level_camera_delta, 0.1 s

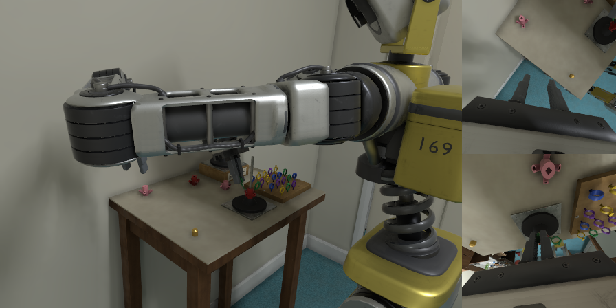R 41 379 909, 31 91 -28, 68 0 74, 8. L -216 282 727, 10 94 33, 95 0 -30, 36. Base. Camera 454, 2 31 95, 100 -5 0

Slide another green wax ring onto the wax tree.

R501502500501500501497 L500500500 B500500500
